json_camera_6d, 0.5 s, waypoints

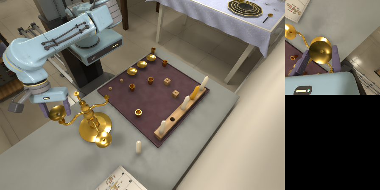R -320 62 523, 3 87 49, -99 9 -9, 60. Camera 684, 2 -58 -82
{"arm": {"position": [-0.320, 0.062, 0.523], "rotation": [0.121, 0.482, -0.868, -0.992, 0.085, -0.091], "gripper": 0.060}}

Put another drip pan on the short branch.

{"arm": {"position": [-0.318, 0.084, 0.530], "rotation": [0.122, 0.478, -0.870, -0.992, 0.087, -0.091], "gripper": 0.050}}
